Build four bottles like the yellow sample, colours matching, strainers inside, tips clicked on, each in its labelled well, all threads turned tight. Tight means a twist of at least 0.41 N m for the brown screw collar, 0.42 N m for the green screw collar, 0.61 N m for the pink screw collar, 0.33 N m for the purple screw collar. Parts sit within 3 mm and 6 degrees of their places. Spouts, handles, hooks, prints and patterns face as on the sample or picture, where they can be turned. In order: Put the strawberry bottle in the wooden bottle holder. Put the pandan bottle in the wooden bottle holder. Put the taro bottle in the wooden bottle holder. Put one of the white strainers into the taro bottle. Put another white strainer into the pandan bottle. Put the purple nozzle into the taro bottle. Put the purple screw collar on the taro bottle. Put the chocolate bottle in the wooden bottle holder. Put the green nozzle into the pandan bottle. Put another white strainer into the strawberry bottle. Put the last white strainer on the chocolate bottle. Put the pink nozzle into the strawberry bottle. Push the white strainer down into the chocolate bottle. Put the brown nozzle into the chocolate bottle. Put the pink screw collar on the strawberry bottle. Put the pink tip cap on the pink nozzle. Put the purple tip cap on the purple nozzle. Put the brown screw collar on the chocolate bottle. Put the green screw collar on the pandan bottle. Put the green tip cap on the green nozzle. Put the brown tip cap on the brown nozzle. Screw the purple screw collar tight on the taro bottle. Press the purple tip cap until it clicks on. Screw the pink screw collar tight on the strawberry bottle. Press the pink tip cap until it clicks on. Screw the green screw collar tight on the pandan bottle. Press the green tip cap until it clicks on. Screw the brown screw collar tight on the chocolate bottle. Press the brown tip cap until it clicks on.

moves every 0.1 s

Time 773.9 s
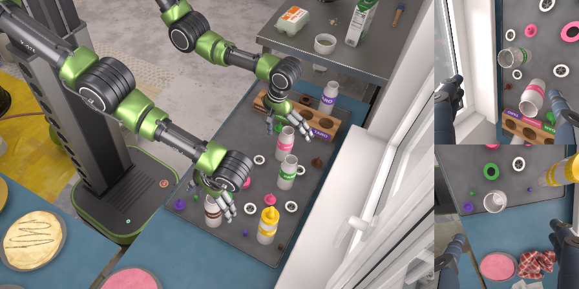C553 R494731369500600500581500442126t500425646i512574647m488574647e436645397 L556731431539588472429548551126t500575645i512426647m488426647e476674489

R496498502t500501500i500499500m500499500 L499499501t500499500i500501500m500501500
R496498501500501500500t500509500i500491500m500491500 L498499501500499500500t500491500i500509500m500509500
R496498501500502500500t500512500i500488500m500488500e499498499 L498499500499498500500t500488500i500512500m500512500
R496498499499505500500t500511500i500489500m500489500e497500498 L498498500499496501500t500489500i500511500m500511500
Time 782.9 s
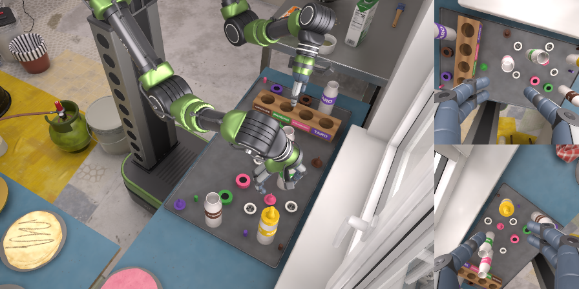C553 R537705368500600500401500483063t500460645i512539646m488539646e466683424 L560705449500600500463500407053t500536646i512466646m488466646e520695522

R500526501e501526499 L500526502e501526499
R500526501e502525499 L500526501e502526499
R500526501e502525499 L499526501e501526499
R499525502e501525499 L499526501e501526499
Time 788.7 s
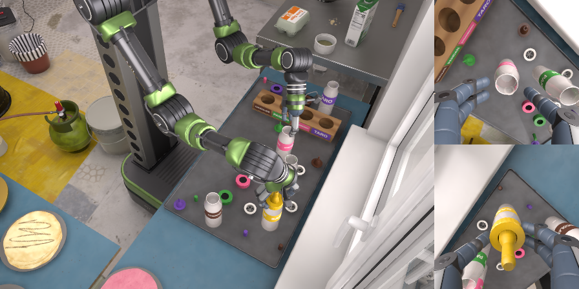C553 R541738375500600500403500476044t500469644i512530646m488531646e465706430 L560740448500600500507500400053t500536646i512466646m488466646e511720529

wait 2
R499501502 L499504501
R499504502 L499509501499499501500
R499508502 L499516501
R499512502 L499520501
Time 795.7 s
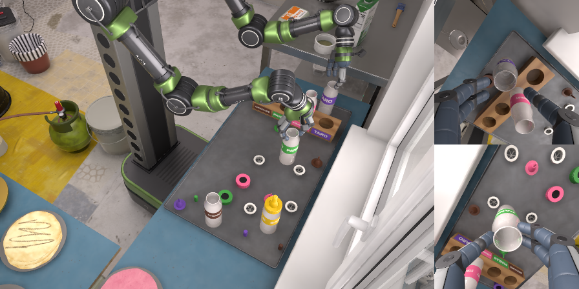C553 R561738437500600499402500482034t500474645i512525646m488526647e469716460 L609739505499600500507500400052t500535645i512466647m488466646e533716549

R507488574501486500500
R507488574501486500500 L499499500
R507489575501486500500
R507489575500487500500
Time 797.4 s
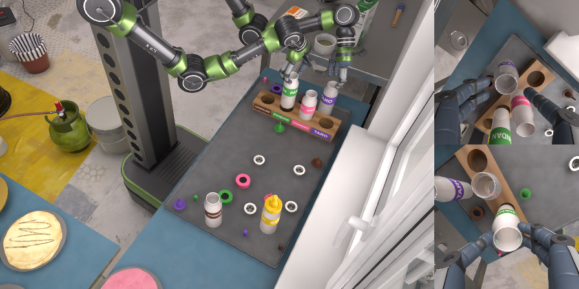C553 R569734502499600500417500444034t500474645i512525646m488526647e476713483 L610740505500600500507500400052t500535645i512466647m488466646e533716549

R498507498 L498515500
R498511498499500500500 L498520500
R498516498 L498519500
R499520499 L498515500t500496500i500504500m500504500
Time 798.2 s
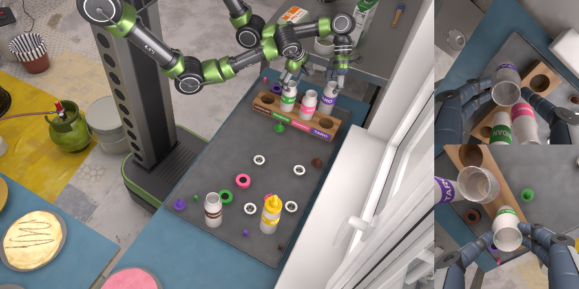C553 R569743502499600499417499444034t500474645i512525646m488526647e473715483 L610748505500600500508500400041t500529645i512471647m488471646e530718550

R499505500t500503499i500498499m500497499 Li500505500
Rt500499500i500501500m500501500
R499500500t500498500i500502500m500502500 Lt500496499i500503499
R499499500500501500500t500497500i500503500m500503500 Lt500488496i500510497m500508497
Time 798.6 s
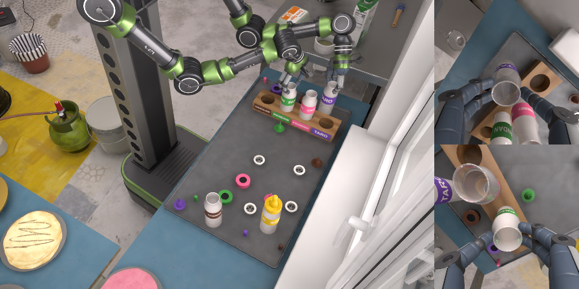C553 R569746502499600499417499444037t500473645i512526646m488527647e472715483 L610748505500600500507500400036t500527645i512474647m488474647e530718550

R498496499t500496500i500504500m500504500 L498499500t500480493i500516495m500514496
R498491499t500493500i500507500m500506500 L498499500500501500500m500515495
R498482494500501499500 L498497500t500481494i500517495m500515496
R498476487500502499500 L498493499
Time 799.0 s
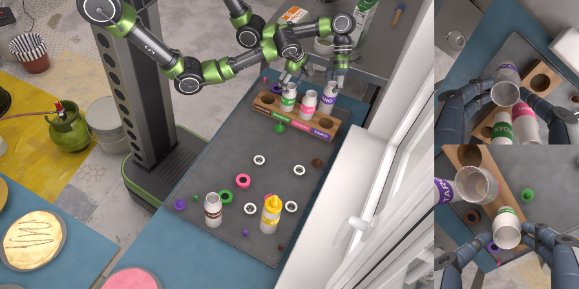C553 R569744501499600499417499445048t500467645i512532646m488532647e473715483 L610748505500600500506500400033t500525644i512475646m488475646e530718550

R497478471500504500500 L499484499
R496486455500506500500t500504501i500496500m500496500 L498475496t500483494i500516495
R495500440500508500500t500503500i500498500m500497499 L497466489
R494511432500509500500t500510498i500492499m500492498 L495461479t500483495m500514496
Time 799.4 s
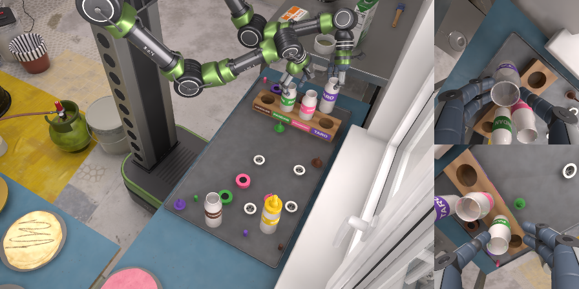C553 R568739490500600499414499449047t500468645i512531646m488531647e473715478 L610742504500600500506500400033t500525644i512475646m488475646e532717549

R493518428500510500500t500502500i500498500m500498500 L492464464500499500500
R493521427500510500500t500509498i500493499m500493499 L490472453
R493522427500510500500t500498501i500501501m500501501 L488485447500499500500i500515496
R494523428500510499500 L489495449500499500500
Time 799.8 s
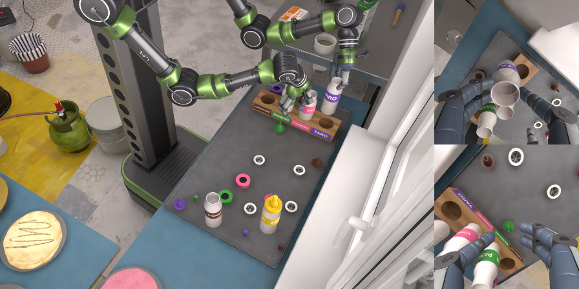C553 R567744469499600500409499458036t500474644i512527646m488527646e469717470 L608733494500600500507500400033t500525644i512475646m488475646e535713542

R494523428500510499500 L491502460
R494522428500510499500 L493503472t500484495m500513496
R494522428499510500500 L495503485
R494522428499510500500 L497501493
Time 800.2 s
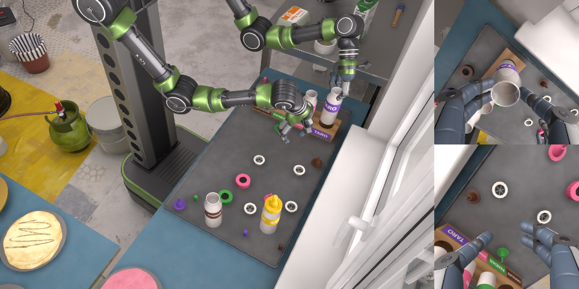C553 R565753443500600500405500470041t500470645i512529647m488529646e467717462 L605733480500600500508500400033t500525644i512475646m488475646e535712537

R494522428499509500500
R494522428500510499500
R494522428500510499500
R493522428500510499500 Lt500485495i500514496
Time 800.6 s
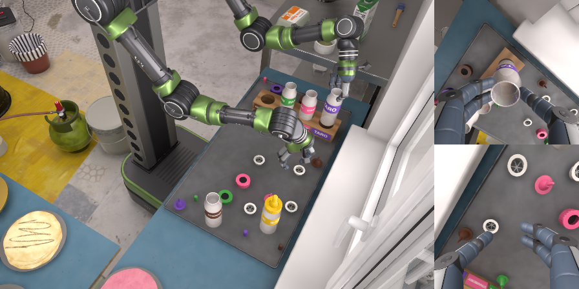C553 R564760420500600500402500480041t500470645i512529647m488529646e468715453 L605733480500600500508500400033t500525644i512475646m488475646e535711537

R494522430499509500500
R494520434499509500500
R495515447499507499500
R496511462499506499500
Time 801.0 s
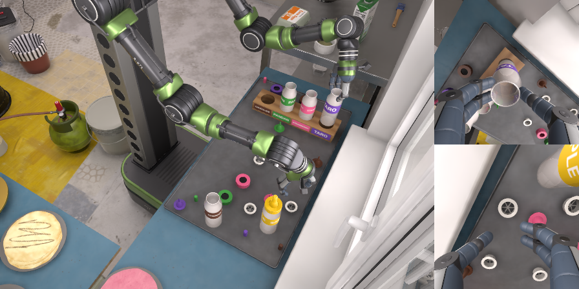C553 R562767398500600500401500490041t500470645i512529647m488529646e471709443 L605733480500600500508500400033t500525644i512475646m488475646e534712537

R497506478
hold
hold
hold
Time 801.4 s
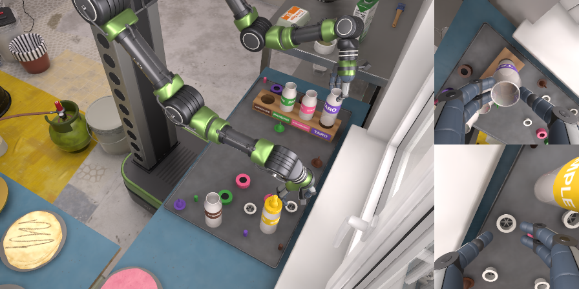C553 R561769393500600500400500493041t500470645i512529647m488529646e472707440 L605733480500600500508500400033t500525644i512475646m488475646e534712537

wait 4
R499498501
hold
hold
R499499501
hold
hold
R499504501 L499501501
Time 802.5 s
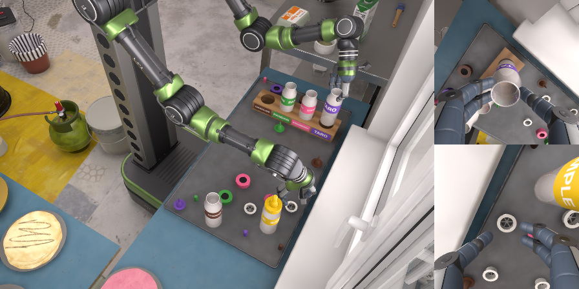C553 R562769393501600499400500493041t500470645i512529647m488529646e472707440 L605733480500600500508500400033t500525644i512475646m488475646e534712537

R499511501 L499503501
R499520501 L499507501501500499500
R499526501501500501500 L499511501
R499525501 L499517500
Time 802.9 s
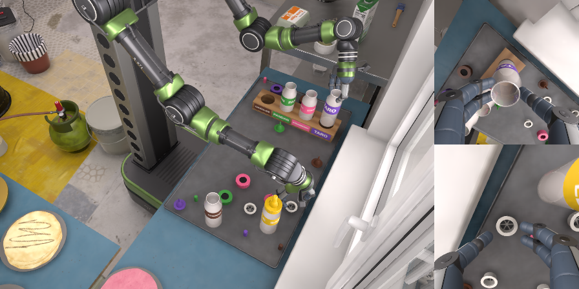C553 R562773393500600500400500493041t500470645i512529647m488529646e472706440 L605735480500600500508500400033t500525644i512475646m488475646e534712537

R498519500 L499521500
R498511501 L499523501
Rt500503500i500495500m500496500 L499523501
Rt500511500i500488500m500488500 L499518501
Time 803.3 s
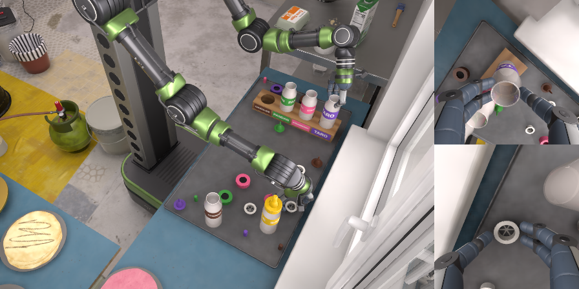C553 R562779393499600500400500493041t500471645i512528647m488528646e474705439 L605742480500600501507501400033t500525644i512475646m488475646e532714538

R499499501i500487500 L499512501t500489497i500511497m500510498
Rt500511500i500493500m500489500 Lt500496499i500504499m500503499
Rt500502499i500497498m500499499 L499502500500500500500t500501500i500499500m500499500
Rt500506498i500494498m500496498 Lt500502500i500498500m500498500
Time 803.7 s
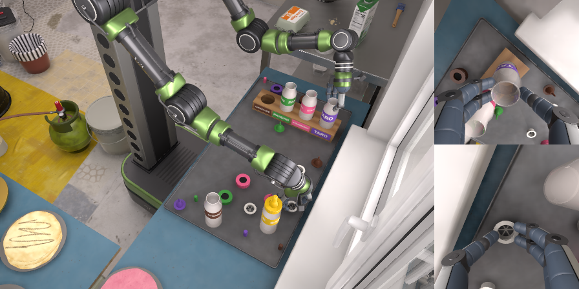C553 R562779393500600500400500493023t500479646i512519647m488519647e474705439 L605746480500600501508501400035t500526645i512474646m488474646e531714538

R498501500500501500500t500506497m500495498 L499499500t500503500i500497500m500497500
Rt500507497i500493498 L499496500t500504500i500496500m500496500
Rt500508497m500494498 L499492501t500507500i500493500m500494500
R499500501t500509497i500492498m500493498 L502483503t500506501i500495500
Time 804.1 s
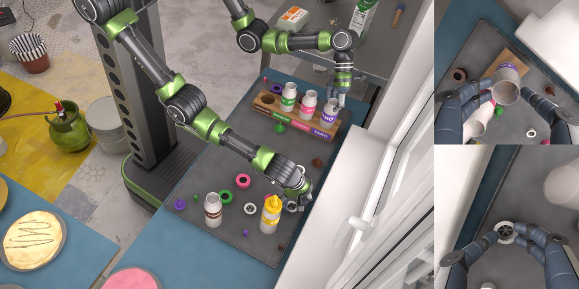C553 R562779393500600500400500494023t500479645i512519646m488519646e474705439 L605745480500600501508501400044t500530645i512470646m488470646e531714538

Rt500510497 L507475507500498500500m500496500
Rt500511496i500491497m500492497 L517467516500496500500
R499499501500501500500t500512496i500490497m500491497 L528464526500493500500
R499497501t500513496 L538463535500491500500
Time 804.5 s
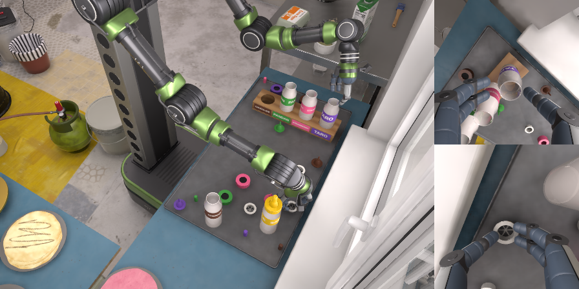C553 R562779393500600500400500494022t500479645i512519646m488519646e474705439 L610736484500600501511501401051t500535646i512467646m488467646e536711538

R499494501i500489497m500490497 L544464541500490500500
R500487504t500514495i500488496m500489496 L545466542500489500500
R502479508 L543469540500490500500
R507471518500499499500t500516494i500487495m500488496 L533476532500492500500
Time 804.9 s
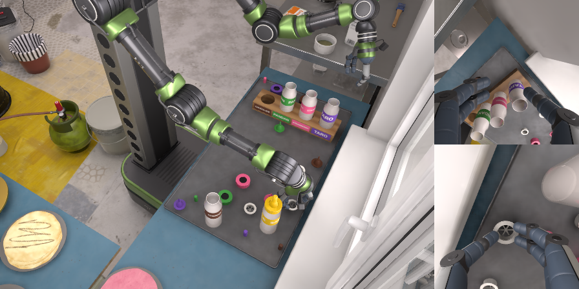C553 R562776394499600500400500495022t500480645i512519647m488519646e473706440 L624726497500600501522500403051t500535646i512467646m488467646e546704542

R512467529500498499500 L523483523501494500500
R519466541500497500500t500517493i500485495m500486495 L512490513
R524465551500496500500
R527466558500496500500t500519492i500484494m500485494
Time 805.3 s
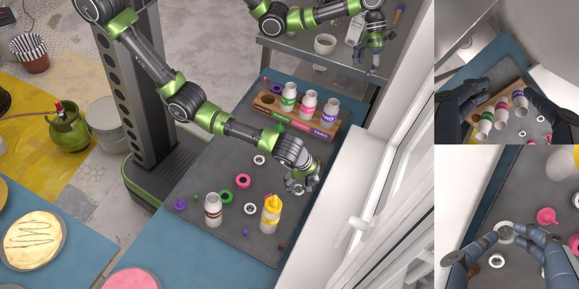C553 R567767403500600500400500493022t500480645i512518647m488519646e474708446 L630722502500600501527501404051t500535646i512467646m488467646e550700544

R528467561500496500500
R529467562500496500500t500520492i500484494m500484494
R529467562500496500500
R529467562500496500500
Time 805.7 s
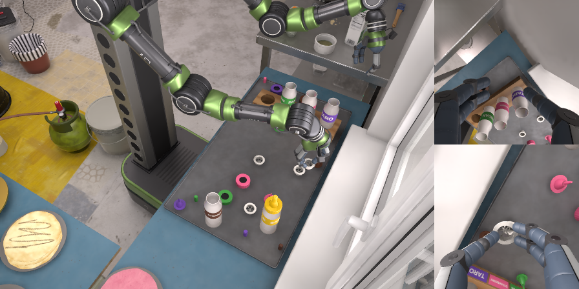C553 R577755424500600500401500487021t500481644i512518646m488518646e479707453 L631721503500600501528501404051t500535646i512467646m488467646e550700544

R529467562501496500500
R529467562501496500500
R529467562501496500500
R529467562500496500500
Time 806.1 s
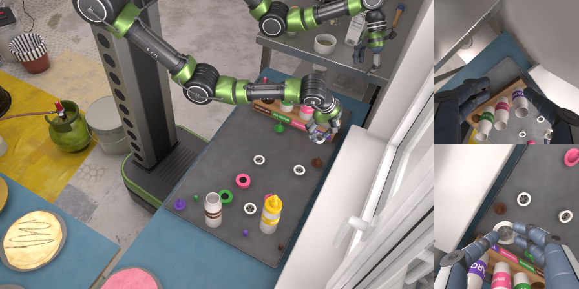C553 R587745444500600500401500483020t500481644i512518646m488518646e486702461 L631721503500600501528501404051t500535646i512467646m488467646e550700544

R529468562500496500500
R529472562500496499500
R528478562500496499500
R526486558501496499500
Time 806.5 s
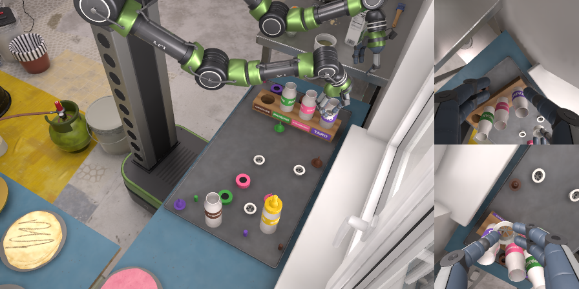C553 R597736464500600500402500479020t500481644i512518646m488518646e495694469 L631721503500600501528501404051t500535646i512467646m488467646e550700544

R523493551
R517498538500498500500
R511500526
R505500515500499500500
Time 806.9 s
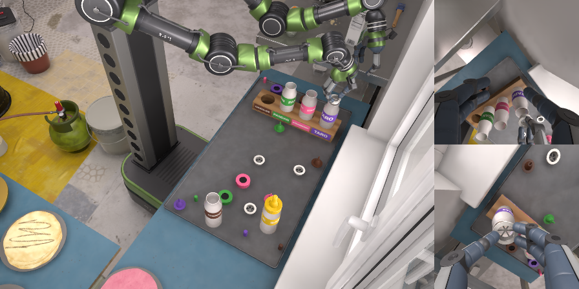C553 R604735479499600500403499476020t500481644i512518646m488518646e500685475 L631721503500600501528501404051t500535646i512467646m488467646e550700544

hold
hold
R498499500
hold
hold
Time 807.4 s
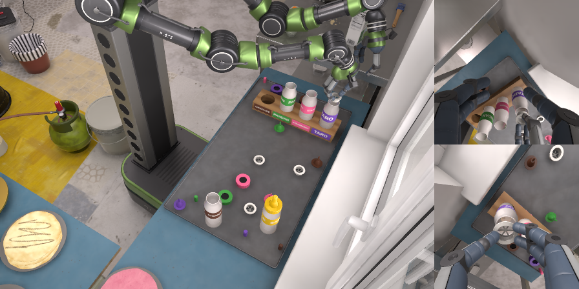C553 R605735480499600500403500475020t500481644i512518646m488518646e501684476 L631721503500600501528501404051t500535646i512467646m488467646e550700543

hold
hold
R497499499
hold
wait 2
